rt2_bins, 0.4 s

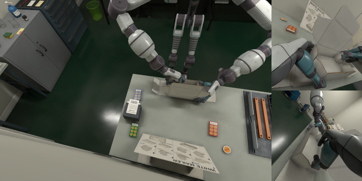R 684 -52 73, 29 17 -94, -2 99 17, 26, tips 24 26 133, 25 91 135, 9 54 93. L 684 115 28, 3 -90 -44, -100 -3 0, 119, tips 22 22 146, 31 -140 146, 6 -141 147. Base. Camera 1284 -102 1094, -43 -21 -88, -24 96 -12

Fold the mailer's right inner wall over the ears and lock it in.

0 130 74 138 143 155 135 200 128 128 128 128 128 128 128 128 128 128 128 128 128 128 128 0 128 128 128 128 128 128 128 128 128 128 128 128
